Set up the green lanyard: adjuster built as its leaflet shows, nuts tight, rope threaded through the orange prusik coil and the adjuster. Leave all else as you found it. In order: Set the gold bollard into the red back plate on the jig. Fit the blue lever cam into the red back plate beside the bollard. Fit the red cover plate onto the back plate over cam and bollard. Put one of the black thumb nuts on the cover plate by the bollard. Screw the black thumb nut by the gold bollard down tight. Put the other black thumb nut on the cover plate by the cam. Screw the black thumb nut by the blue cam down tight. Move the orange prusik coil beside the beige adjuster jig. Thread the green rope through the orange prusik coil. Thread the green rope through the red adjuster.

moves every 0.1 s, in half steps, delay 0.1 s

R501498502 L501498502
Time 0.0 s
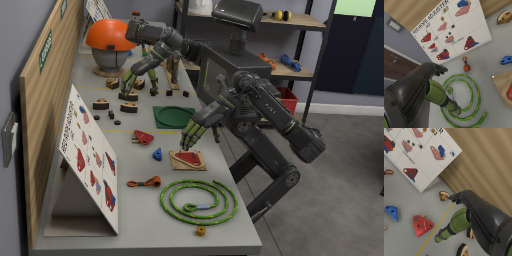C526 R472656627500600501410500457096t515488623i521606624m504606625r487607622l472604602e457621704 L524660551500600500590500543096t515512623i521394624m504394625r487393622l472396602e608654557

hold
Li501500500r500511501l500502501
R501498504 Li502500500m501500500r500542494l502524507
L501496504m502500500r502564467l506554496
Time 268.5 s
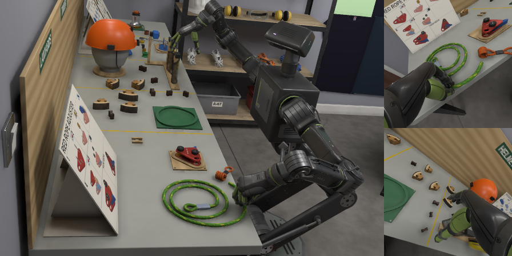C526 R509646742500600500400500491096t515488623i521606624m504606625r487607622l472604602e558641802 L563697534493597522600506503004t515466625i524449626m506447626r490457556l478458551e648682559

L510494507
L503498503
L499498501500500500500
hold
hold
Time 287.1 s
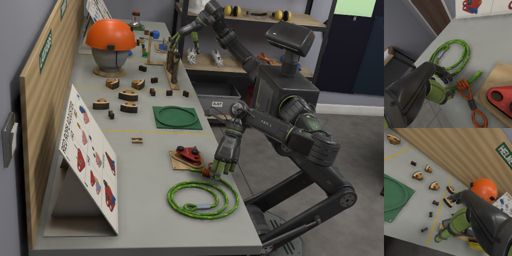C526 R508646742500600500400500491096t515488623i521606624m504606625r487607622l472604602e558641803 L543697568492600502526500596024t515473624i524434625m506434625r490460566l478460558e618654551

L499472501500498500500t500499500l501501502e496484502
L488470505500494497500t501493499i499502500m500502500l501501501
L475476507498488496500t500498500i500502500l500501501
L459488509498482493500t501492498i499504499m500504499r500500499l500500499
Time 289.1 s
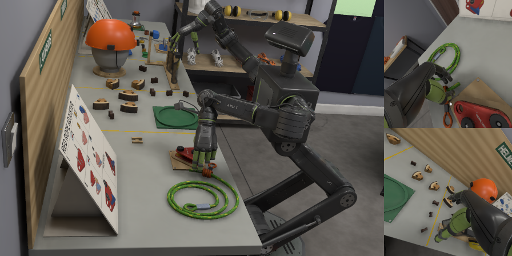C526 R508646742500600500400500491096t515488623i521606624m504606625r487607622l472604602e558641803 L526695575500600500504500600023t515472624i524434626m506434625r490460566l479461560e591639559

L503516500
L503512500
L500506500
L500500500
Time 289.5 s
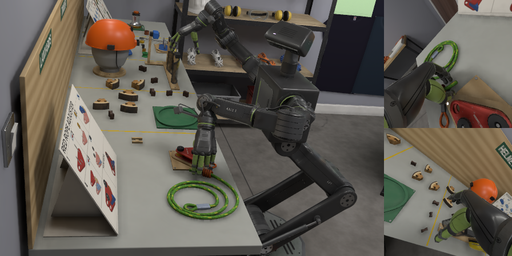C526 R508646742500600500400500491096t515488623i521606624m504606625r487607622l472604602e558641803 L526698575500600500504500600024t515472624i524434626m506434625r490460566l479461560e590640559

hold
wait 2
Lt500496500i500506500m500505500
hold
Lt500496500i500506500m500505500
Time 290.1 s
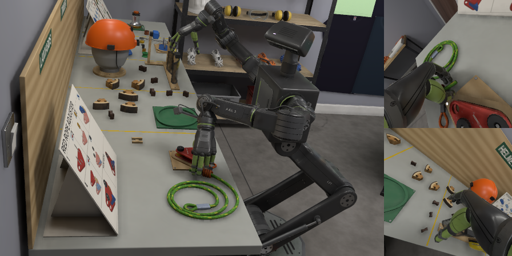C526 R508646742500600500400500491096t515488623i521606624m504606625r487607622l472604602e558641803 L526698575500600500504500600019t515471624i524437626m506436625r490460566l479461560e590640559

Lt500496500i500506500m500505500
Li500506500m500505500
Lt500497500i500506499m500505500
Lt500496500i500507499m500505500
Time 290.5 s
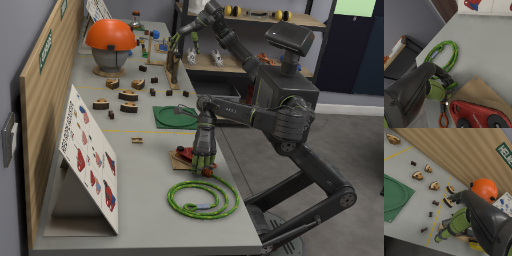C526 R508646742500600500400500491096t515488623i521606624m504606625r487607622l472604602e558641803 L526698575500600500504500600010t515467624i524444626m506442626r490460566l479461560e590640559

Li500507499m500506499
Lt500494500m500507499
Lt499498499i499507498m500507499
Lm500508499
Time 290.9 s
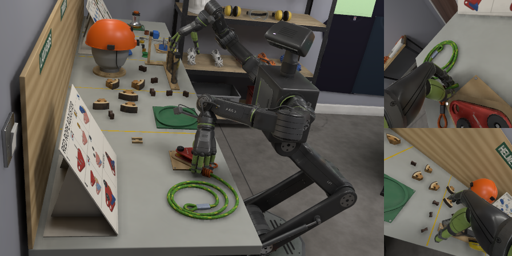C526 R508646742500600500400500491096t515488623i521606624m504606625r487607622l472604602e558641803 L526698575500600500504500600007t516468626i525447626m507445627r490460566l479461560e590640559

Lm499508498
Lt500488498i498503499m499504498r500500499l500500499
Lt501482496i497505498m499505496r500500497l500500497
Lt501479494i497507497m499506495l501500497
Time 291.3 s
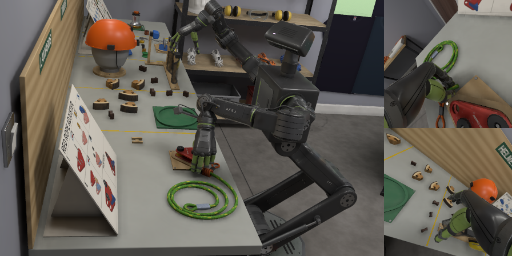C526 R508646742500600500400500491096t515488623i521606624m504606625r487607622l472604602e558641803 L526698575500600500504500600007t515470626i525449626m506448627r490460566l478461559e590640559

Lt501480494m499508495r500500497
Lr500500497l501499497
hold
Lr500500497
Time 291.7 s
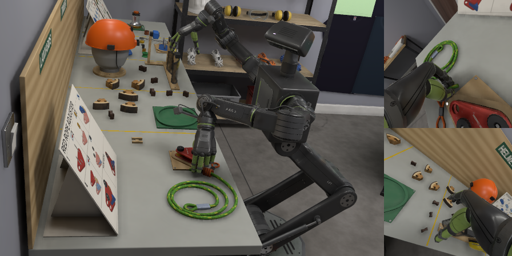C526 R508646742500600500400500491096t515488623i521606624m504606625r487607622l472604602e558641803 L526698575500600500504500600005t515468625i524448626m506447626r490460562l479460555e590640559

Lr500500497l500500498
Ll500500498
L503496500499500501500r500499497l500499498
L504482496499500507500l500499498
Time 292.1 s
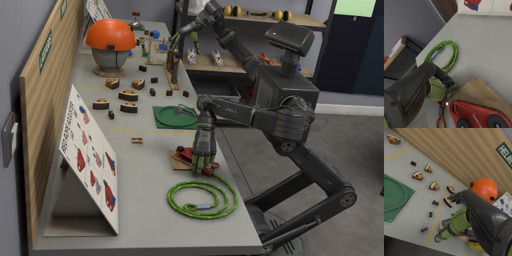C526 R508646742500600500400500491096t515488623i521606624m504606625r487607622l472604602e558641803 L526698575500600500504500600005t515468625i524448626m506447626r490460559l479460553e591640559

L508466491501500514500
L509458490501500517500r499499499l500499499
L508456488501502517500
L502450489501508523500r500498499
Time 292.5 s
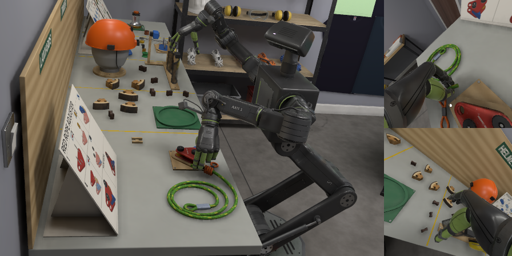C526 R508646742500600500400500491096t515488623i521606624m504606625r487607622l472604602e558641803 L527692574490600500504500600005t515468625i524448626m506447626r490459557l478459551e597641556

L498446487502512528500
L498442485503514532500
L498442485505516531500
L494438486505516531500e553518489
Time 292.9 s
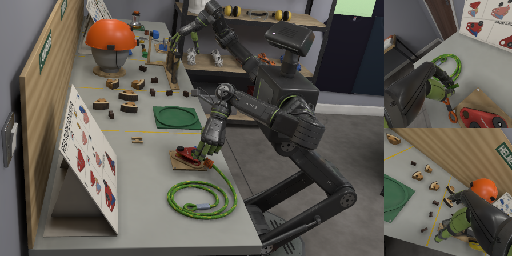C526 R508646742500600500400500491096t515488623i521606624m504606625r487607622l472604602e558641803 L525680571470595504513500599005t515467625i524448626m506447626r490457556l478458551e609645553

L491438486506516529500e546514493
L489436488506514524500
L488438489504514520500
L487436491504516520500
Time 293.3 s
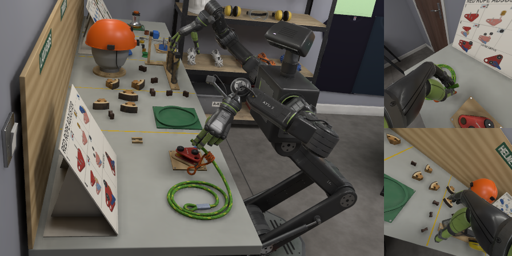C526 R508646742500600500400500491096t515488623i521606624m504606625r487607622l472604602e558641803 L523668568455588511523500597005t515467625i524448626m506447626r490457556l478458551e616647552

L487436491505516518500
L487436491507514517500
L487440491505512515500
L491462495503508511500
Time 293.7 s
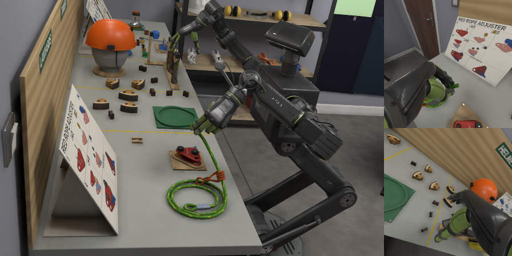C526 R508646742500600500400500491096t515488623i521606624m504606625r487607622l472604602e558641803 L519653566445581520535500594005t515467625i524448626m506447626r490457556l478458551e619648552

hold
hold
L501498501
L497502503499502499500t502478492i497511496m499510494
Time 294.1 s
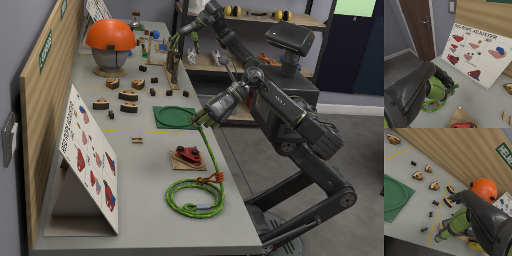C526 R508646742500600500400500491096t515488623i521606624m504606625r487607622l472604602e558641803 L519650566442578523537500593005t515467625i524448626m506447626r490457556l478458551e619648552

L484522512495510490500t504465484i495517492m499517490r499500501l500500501
L467546522492518482500t506453473i493524488m498523485
L459558528490524478500t507453473
L458560529489524479500r500500499l500500499e464478508
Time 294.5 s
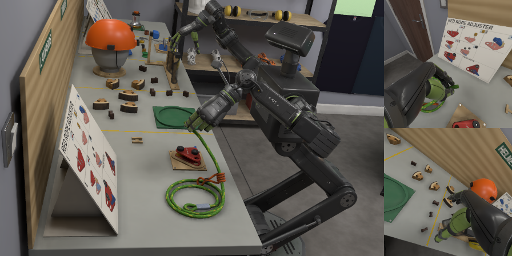C526 R508646742500600500400500491096t515488623i521606624m504606625r487607622l472604602e558641803 L513658570454585525548500588003t515466625i524449626m506448626r490457557l478458552e614646552

L459560528488524481500t507453473i493524488m498523485
L463558526486526480500i492524487
L466560526486524480500
L469558523485522481500r500499500
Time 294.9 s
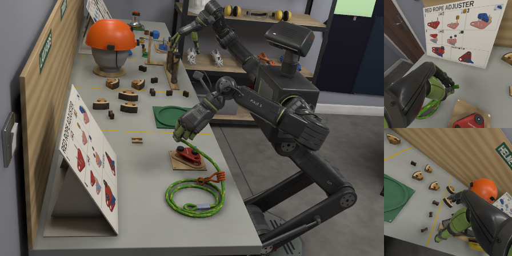C526 R508646742500600500400500491096t515488623i521606624m504606625r487607622l472604602e558641803 L506672575473594523563499578002t515466625i525450626m506448626r490458556l478458551e605642554

L470558521483520482500
L473560518482518484500
L476560518482518484500e456490517
L478560518482520484500
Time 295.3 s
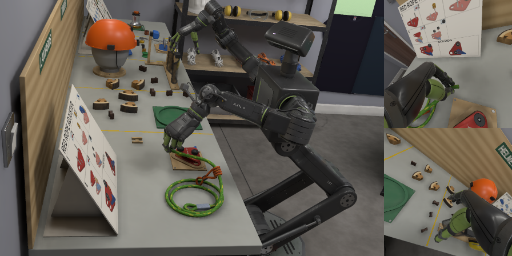C526 R508646742500600500400500491096t515488623i521606624m504606625r487607622l472604602e558641803 L500686579489598513573499568002t515466625i525450626m506448626r490457556l478458551e595640557

L481554515482518487500
L486548512484514488500
L492536509487508491500
L496526504491504495500t506453474i492523488
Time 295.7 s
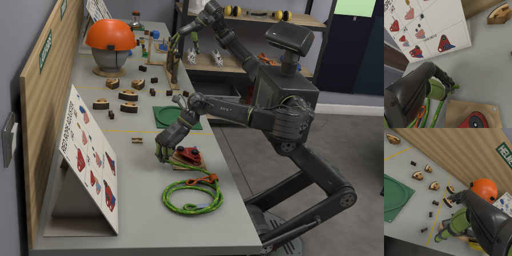C526 R508646742500600500400500491096t515488623i521606624m504606625r487607622l472604602e558641803 L497696582499600502580500560002t516466625i525450626m506448626r490457556l478458551e587640560

L499514501494502497500t504464483i495515493m499515490r500501502l501500501
Lt501488495i499495500m500498497r500501503l501501503
Lt500506499i500491498m501486499r500502508l501503506
Lt501510500i504484500m502485500r500502507l501502507
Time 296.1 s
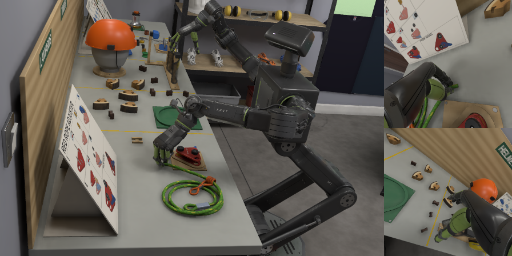C526 R508646742500600500400500491096t515488623i521606624m504606625r487607622l472604602e558641803 L497699582500600499581500559007t515465624i523443626m506443625r490458560l478460554e585641561

Lt500512500i502486498m501486500
Lt500509500i502489499m500495500r500501503
Lt500502500i500498499l500500501
L503494500t500499500i499502500m500502500
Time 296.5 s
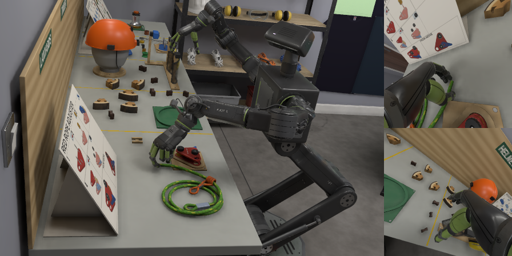C526 R508646742500600500400500491096t515488623i521606624m504606625r487607622l472604602e558641803 L497699582500600499581500559031t515477624i525429624m506431625r490460566l479461559e585641561

L503482500t500497500i499504501
L504470498t500497500m500502500
L512468489500496500500t500499500i500498500m500499500
L523474478501492501500t500492498i500502499m500503499r500500499
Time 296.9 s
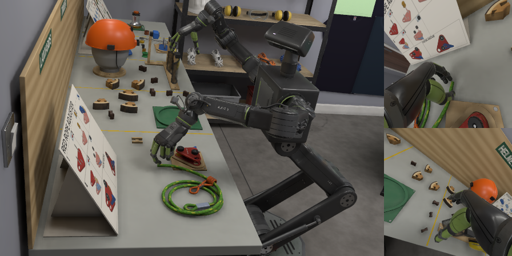C526 R508646742500600500400500491096t515488623i521606624m504606625r487607622l472604602e558641803 L498694581500600499580500560026t515473624i524432625m506433625r490460566l479461559e587640561

L532486467500488500500t500501500i500501500m500499500r500499500e530496487
L537494458500486500500t501492498i499505499m500504499r500500499l500500499
L540496455500484500500t501485496i499509498m499507498r500500497l500500497
L537498458501484499500t502478493i499511497m499511497r500500497l501500497
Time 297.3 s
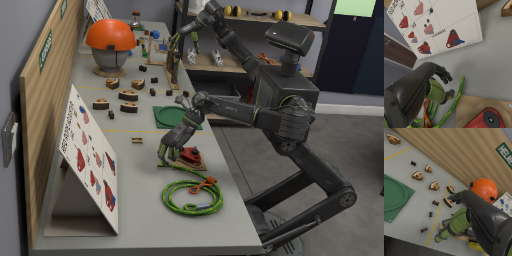C526 R508646742500600500400500491096t515488623i521606624m504606625r487607622l472604602e558641803 L505692572500600500574500568014t516465622i523437624m506436624r490460565l478461558e594640557

L524498476t499507502i501496501m500497501r500500502l500500502
L509498492i501493502r500500502l500500502
Lm501493503r500500502
Lr500500501l500500501
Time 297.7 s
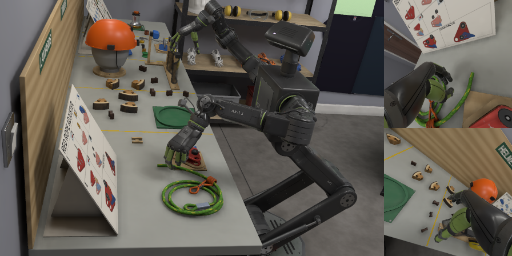C526 R508646742500600500400500491096t515488623i521606624m504606625r487607622l472604602e558641803 L508692569500600500571499570021t515470624i524434625m506434625r490460565l478461559e597642556

L503498503500496500500
L512500511499484501500
L521500519499472501500
L524502524499466499500
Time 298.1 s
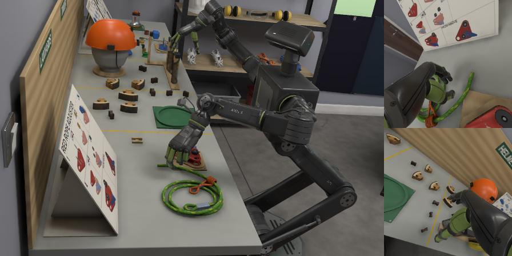C526 R508646742500600500400500491096t515488623i521606624m504606625r487607622l472604602e558641803 L509692571500600500565500576023t515472624i524434625m507434625r490460566l478461560e597641556

L525502526499464499500e477482514
L524502527499464499500e477482514
L522502523500468500500e478488513
L516512515500480500500e485496508
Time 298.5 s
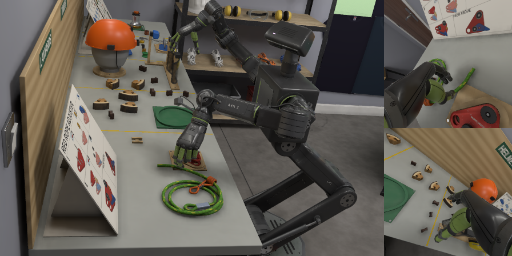C526 R508646742500600500400500491096t515488623i521606624m504606625r487607622l472604602e558641803 L515693576499600499541501591023t515472624i524434625m507434625r490460566l478461560e591638559

L509520505
L503524500501498499500
L500522500
L500512500
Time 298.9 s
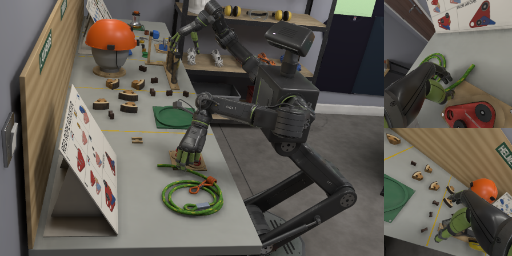C526 R508646742500600500400500491096t515488623i521606624m504606625r487607622l472604602e558641803 L516698577500600500538500593023t515472624i524434625m507434625r490460566l478461560e590639559

hold
L503498500
Lt500495500i500504500m500505500
hold
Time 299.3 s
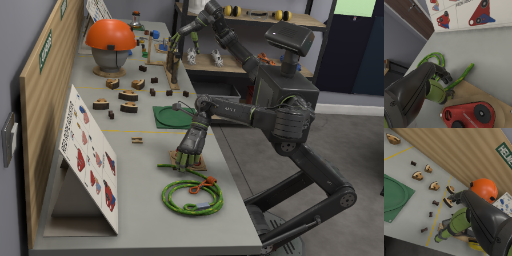C526 R508646742500600500400500491096t515488623i521606624m504606625r487607622l472604602e558641803 L516699577500600500538500593022t515472624i524435625m507435626r490460566l478461560e590639559

Lm500506500
L500498500t500496500i500504500m500506500
Lt500496500m500506499
Li500504500m500506499
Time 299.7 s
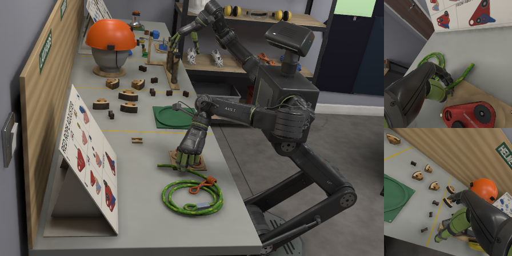C526 R508646742500600500400500491096t515488623i521606624m504606625r487607622l472604602e558641803 L516699577500600500538500593011t515467624i524439625m507442626r490460566l478461560e590639559

Lt500496500i500504500m500506500
Lt500495500i500504500
Lt500494500i500504500m499507499
Lt500492499i500505500m499508498
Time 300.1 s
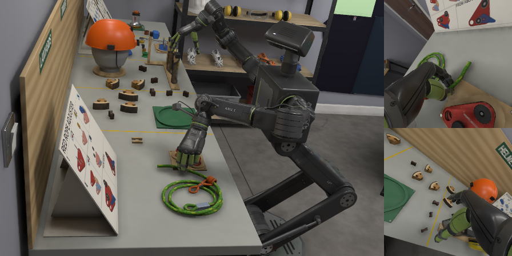C526 R508646742500600500400500491096t515488623i521606624m504606625r487607622l472604602e558641803 L516698577500600500538500593007t515466626i524443626m507445627r490460566l478461560e590639559

Lt500497499i500506500m499504498
Lt500495499i499504500m500505498
Lt500488497i499504499m499507497r500500499l501500499
Lt501482495i498505497m499509496r500500497l501500497
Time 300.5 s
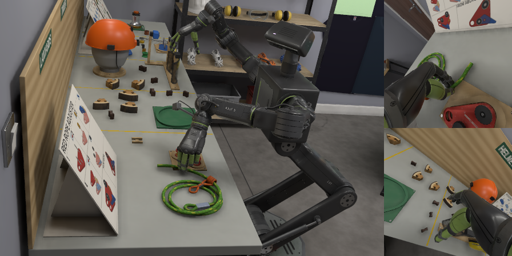C526 R508646742500600500400500491096t515488623i521606624m504606625r487607622l472604602e558641803 L515698577500600500538500593005t515466626i524445627m507446627r490460566l478461560e590639559

Lt501479493i498507496m499511494
Lr500500497l501500497
Lr500500497l501500497
Lr500500497
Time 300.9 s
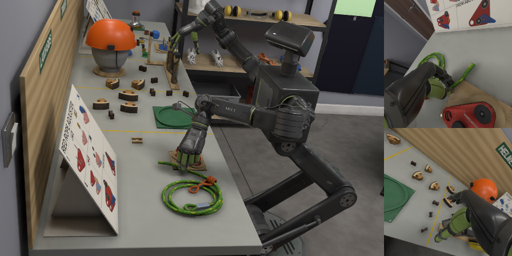C526 R508646742500600500400500491096t515488623i521606624m504606625r487607622l472604602e558641803 L516698577500600500538500593004t516464626i524445625m507446627r490460562l479461556e590639559

Lr500500497l500500498
Lr500500497l500500498
Ll500500498
Lr500499498l500499498
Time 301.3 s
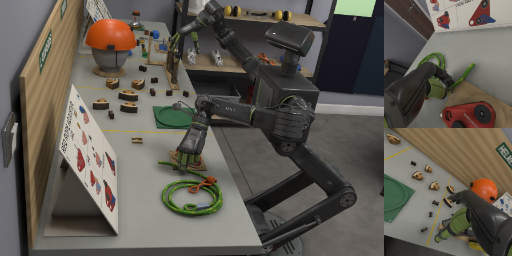C526 R508646742500600500400500491096t515488623i521606624m504606625r487607622l472604602e558641803 L516698577500600500538500593004t516464626i524445625m507446627r491460558l479461553e590639559

hold
L503500497500508500500
L504498493500524500500r499499499l500499499
L505496488500534500500
L508496485499538501500r499499499l500499499
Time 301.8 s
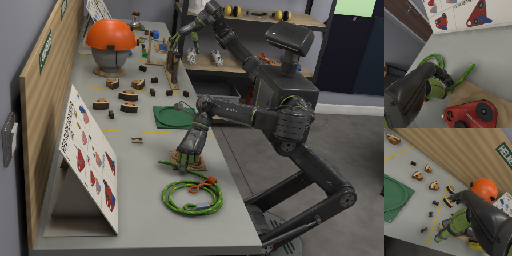C526 R508646742500600500400500491096t515488623i521606624m504606625r487607622l472604602e558641803 L516698576500600500548500588004t516464626i524445625m508446627r490459557l479459552e594641557

L506494487500538503500r500499499
L505494488501538501500r500498499
L505496488500538500500e542516486
L504496490500538500500e539512489
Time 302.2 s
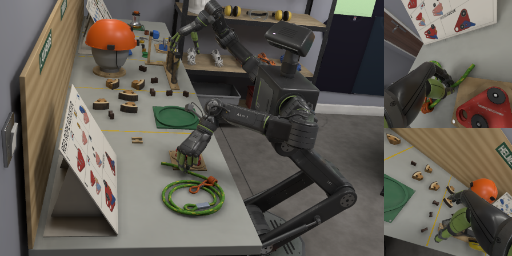C526 R508646742500600500400500491096t515488623i521606624m504606625r487607622l472604602e558641803 L517698573500600500571500571003t516464626i524446625m508446627r490458556l478459551e604645554

L502496491500538500500m498511495
L502496491497538500500
L504496493497538500500
L503496494497538500500
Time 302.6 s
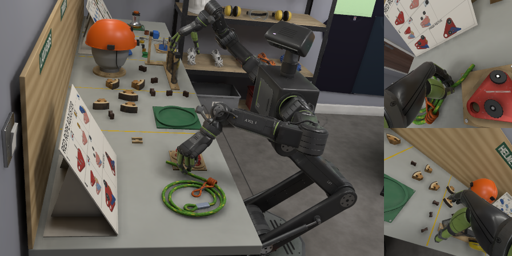C526 R508646742500600500400500491096t515488623i521606624m504606625r487607622l472604602e558641803 L517697572501600498586500551003t516464626i524446625m507446627r490457556l478459551e609648552

L503496494497538500500
L501496493497538500500
L500498494497528500500
L500498497499514499500
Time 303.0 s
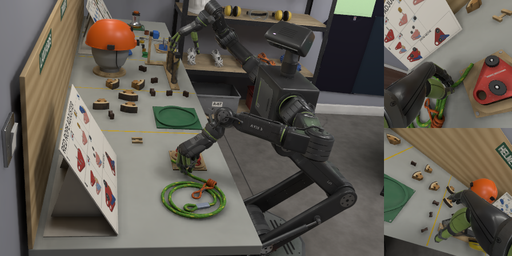C526 R508646742500600500400500491096t515488623i521606624m504606625r487607622l472604602e558641803 L518697570500600496597501523003t516464626i524446625m507447627r490457556l478459551e614651551

L500498500500504500500
hold
hold
hold
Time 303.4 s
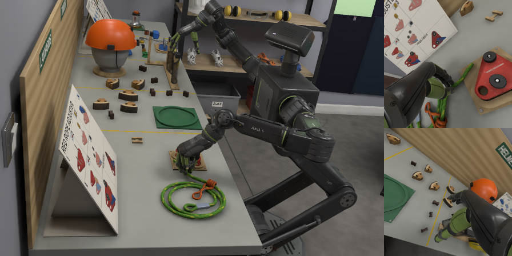C526 R508646742500600500400500491096t515488623i521606624m504606625r487607622l472604602e558641803 L518697570500600495598501519003t516464626i524446625m507447627r490457556l478459551e614651551

L504494496503516500500
L505490491504530501500
L504492493504522501500
hold
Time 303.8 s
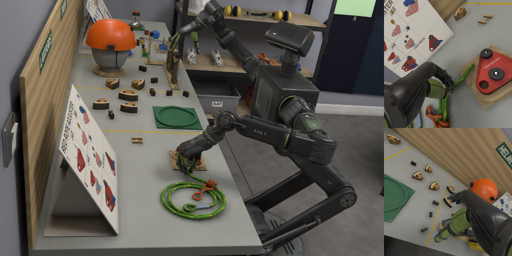C526 R508646742500600500400500491096t515488623i521606624m504606625r487607622l472604602e558641803 L518696568500600498600500506003t516464626i524446625m507447627r490457556l478459551e616653551

L500498500
hold
hold
L503496497513500501500
L504494493523502502500
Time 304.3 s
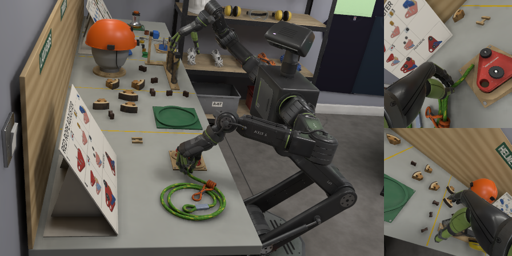C526 R508646742500600500400500491096t515488623i521606624m504606625r487607622l472604602e558641803 L518696568500600498600500506003t516464626i524446625m507447627r490457556l478459551e616653551

L503496494517502502500
L501496499507500501500
hold
hold
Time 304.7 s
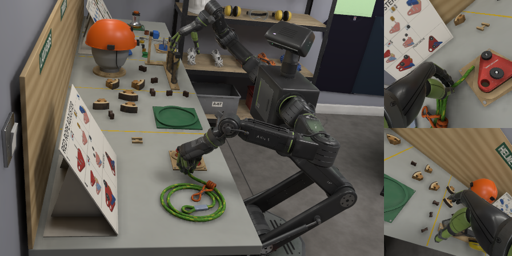C526 R508646742500600500400500491096t515488623i521606624m504606625r487607622l472604602e558641803 L519695568499600509600500505003t516464626i524446625m507447627r490457556l478459551e618654551

L500498500
hold
L500498500500504500500
L500498500503512500500
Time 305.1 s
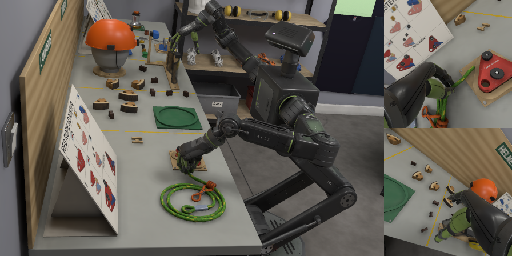C526 R508646742500600500400500491096t515488623i521606624m504606625r487607622l472604602e558641803 L519695568499600509600500504003t516464626i524446625m507447627r490457556l478459551e618654551

L499498501504518501500
L500498503504520501500
L499498504504518501500
L499498507503518500500
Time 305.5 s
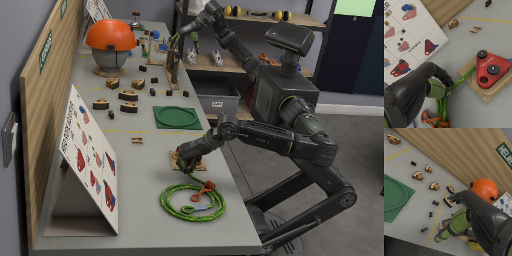C526 R508646742500600500400500491096t515488623i521606624m504606625r487607622l472604602e558641803 L519695568501599513600500491003t516464626i524446625m507447627r490457556l478459551e617654551

L499498513500518500500
L498500517499516501500e493488502
L498502520499514501500i499504499e493488502
L497500521497512500500t500488496e492496500
